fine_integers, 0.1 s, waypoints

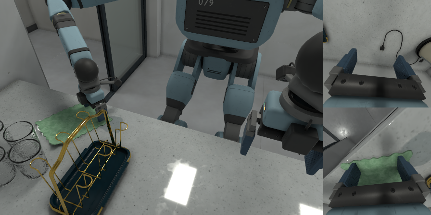R 508 -360 15, 1 0 -100, 47 88 0, 94. L 712 186 282, 0 0 -100, 0 100 0, 94. Camera 996 75 582, -70 -25 -67, -35 94 3
50800,-36033,1480,7542,30435,-33,9391,71224,18643,28166,1,31409,3,9400

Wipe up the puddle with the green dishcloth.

51607,-33452,1080,9931,29815,47,9400,71274,18627,28144,-1,31416,3,9400
